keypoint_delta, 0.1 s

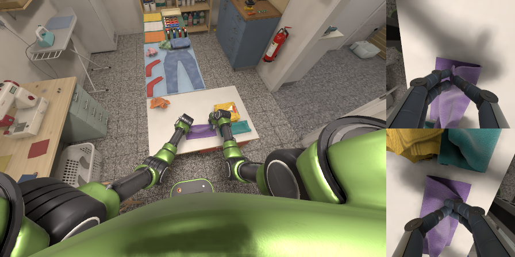R 148 914 475, -3 99 -11, 46 -9 -89, 0, tips 0 -6 142, 12 -4 145, -12 3 145. L -44 914 444, 7 99 -10, -23 11 97, 1, tips 0 12 145, 12 -8 148, -12 -6 147. Base. Head -9 63. Camera 1803, 0 89 45, 100 0 0

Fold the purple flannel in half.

R501515493501500491501499491t500519489i500484490m500482490 L501515494502500485500499494t500474485i500524486m500521488 B500500500
